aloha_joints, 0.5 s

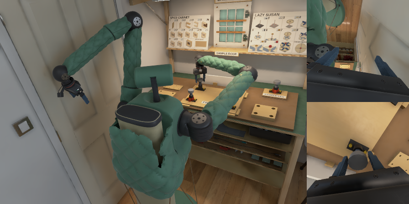R joints 100 18 -97 82 -80 87 -154, 853 60 126, 1 0 -100, -62 79 0, 60. L joints 157 -3 24 134 20 84 13, -119 426 426, 32 12 -94, 6 99 15, 110. Torso joints 574. Base. Camera -765 -585 991, 69 51 -51, 52 -84 -14
[2.749, -0.056, 0.419, 2.346, 0.350, 1.461, 0.221, 1.00, 1.753, 0.309, -1.694, 1.433, -1.400, 1.519, -2.696, 0.54, 0.574, 0.000, 0.000, 0.000]

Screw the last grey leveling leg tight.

[2.749, -0.056, 0.419, 2.346, 0.350, 1.461, 0.221, 1.00, 1.753, 0.305, -1.694, 1.426, -1.398, 1.522, -2.699, 0.18, 0.574, 0.000, 0.000, 0.000]
